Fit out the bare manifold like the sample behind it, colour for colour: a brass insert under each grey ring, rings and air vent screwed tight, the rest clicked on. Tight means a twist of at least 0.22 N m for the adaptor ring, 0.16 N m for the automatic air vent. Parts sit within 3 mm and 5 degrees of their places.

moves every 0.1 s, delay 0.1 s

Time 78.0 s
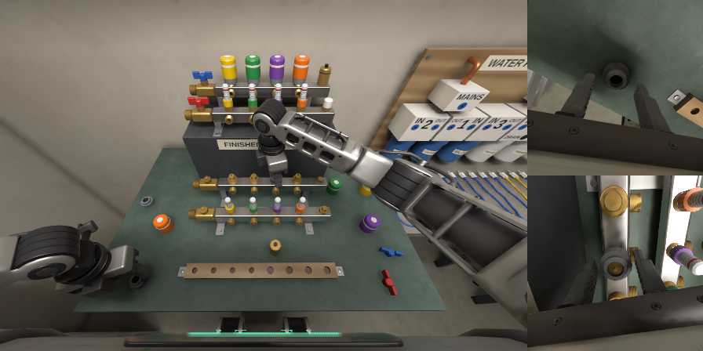C550 R510608338512599503519500402047e564565300 L419625272500600500594500534053e370532236 E500550

R499498500498500511500
R499499500497486511500
R500499500498463505500
R500500500500448501500
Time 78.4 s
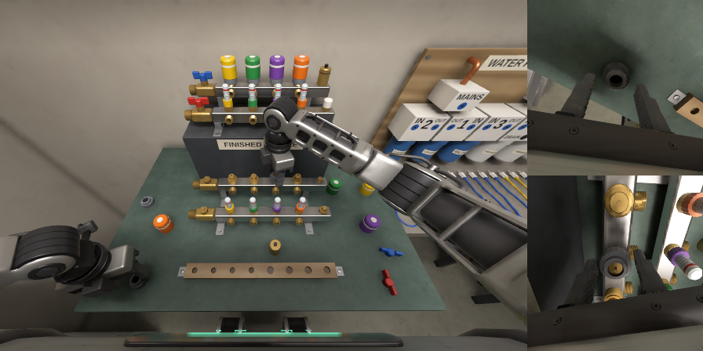C550 R510608338500600500535500406047e568566298 L419625272500600500594500534053e370532236 E500550

R500500500500444499500e506487506
R500500500500444499500
R500500500500444500500
R500500500499444500500
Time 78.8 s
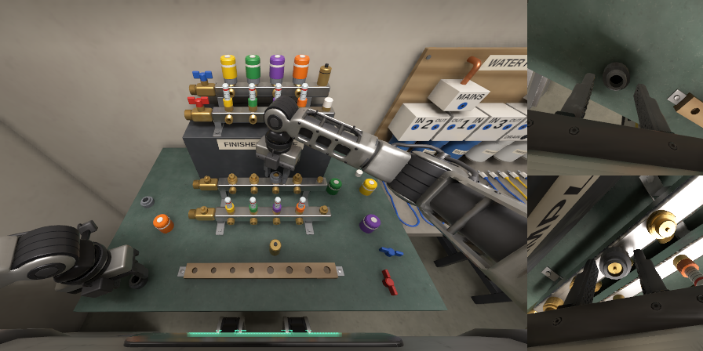C550 R510607338500600500593500463047e570561300 L419625272500600500594500534053e370532236 E500550

R500499500500444499500
R500500500500444500500e503489504
R500500500500444500500
R500500501500444500500
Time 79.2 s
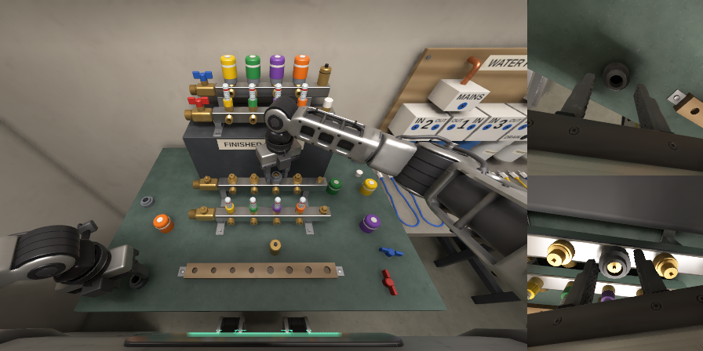C550 R510607338500600500589500545047e572557302 L419625272500600500594500534053e370532236 E500550

R500500500500444499500
R500500500500444500500
R500500500499443500500
R500500500500444499500e502489503
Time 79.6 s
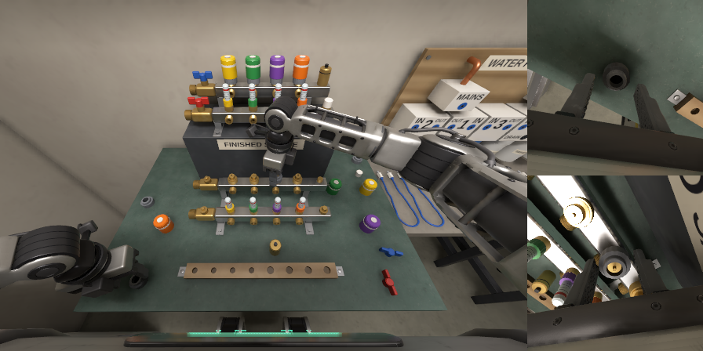C550 R510607338500600500525500597047e573554303 L419625272500600500594500534053e370532236 E500550

R500500500500444500500
R500500500500444500500
R500500500500444500460
R500500500500458500460
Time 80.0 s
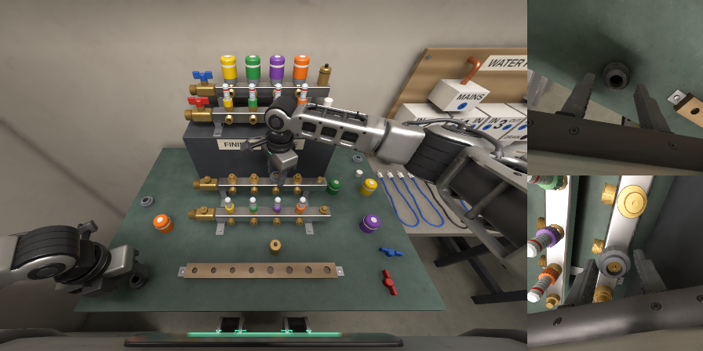C550 R510607338500600500444500583046e573550304 L419625272500600500594500534053e370532236 E500550

R500500500500481500463
hold
hold
R500500500500515500500
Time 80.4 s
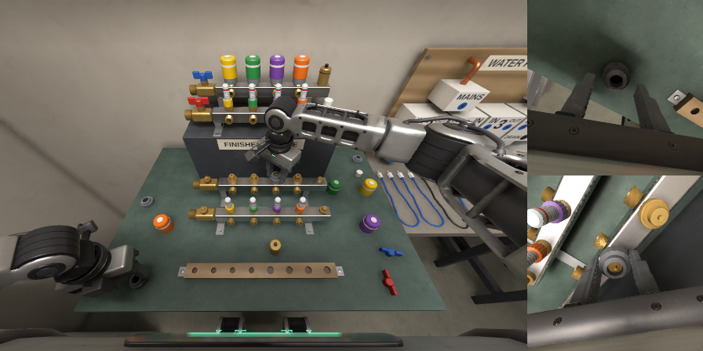C550 R510607338500600500423500564037e573549304 L419625272500600500594500534053e370532236 E500550

R500500500500539500500
R500500500500553500500e500504499
R500500500500556500500
R500500501500557500500
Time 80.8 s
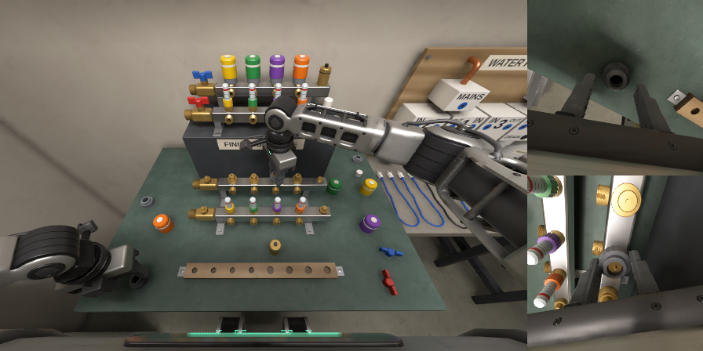C550 R510607338500600500472500596037e573550304 L419625272500600500594500534053e370531236 E500550

R500500501500558500500
R500500501501558500500
R500500501501557500500e499506498
R500500501501557500500
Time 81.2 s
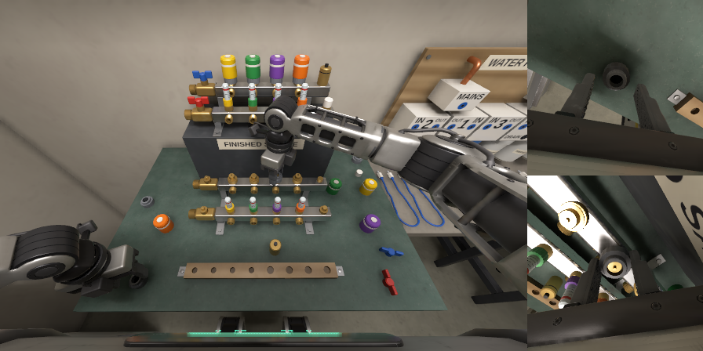C550 R510607338500600500555500584037e573554303 L419624272500600500594500534053e370531236 E500550

R500500501501557500500
R500500501501557500500
R500500501501558500500
R500500501501558500500e498507497
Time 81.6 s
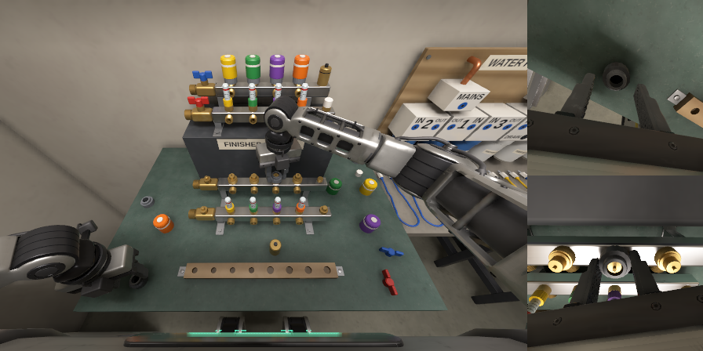C550 R510607338500600500599500513037e572558302 L419625272500600500594500534053e370531236 E500550

R500500501501557500500
R501500501500557500500
R501500501500557500500
R501500501501557500500
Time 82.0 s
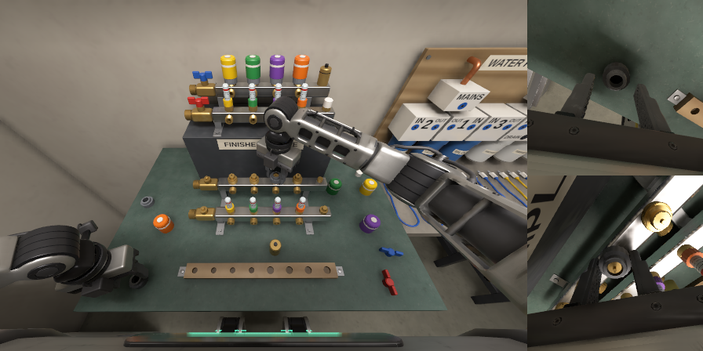C550 R510608338500600500574500433037e570562300 L419625272500600500594500534053e370532236 E500550

R501500501501558500500e495510496
R501500501500558500500
R501500501501557500500
R501500501501542500500
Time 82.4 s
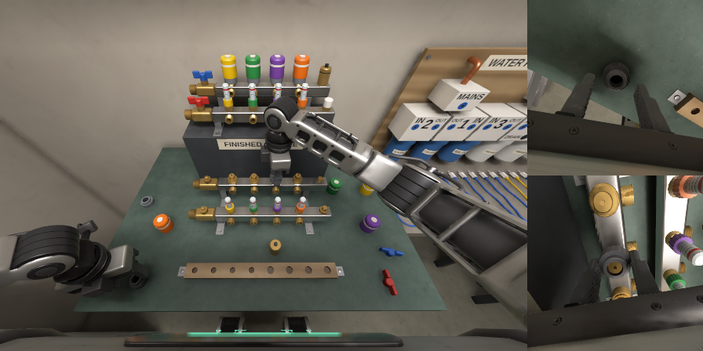C550 R510607338500600500497500400037e568567298 L419625272500600500594500534053e370531236 E500550

R501500501500519500500
hold
hold
R501500501501500500510
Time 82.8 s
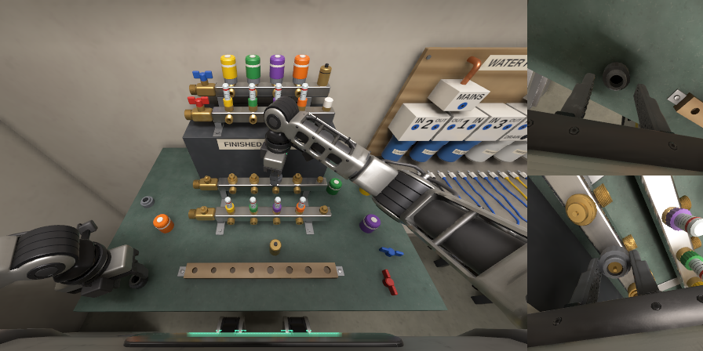C550 R510608338500600500470500405037e566570296 L419625272500600500594500534053e370531236 E500550

hold
hold
hold
R500500499500494500500
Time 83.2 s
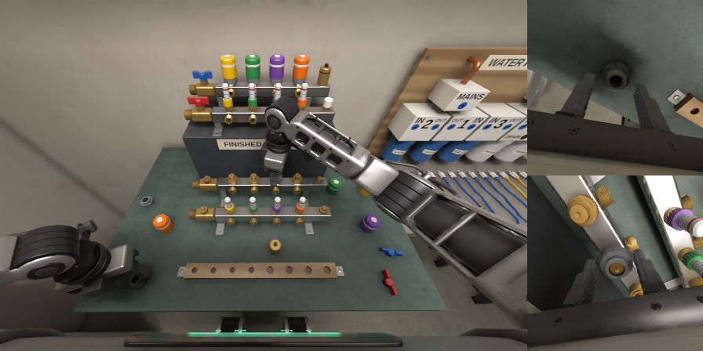C550 R510607338500600500469500405047e566570296 L419625272500600500594500534053e370531236 E500550

R500500499500473500500
R500500500500453499500e507487507
R500500500500444499500
R500500500499443500500
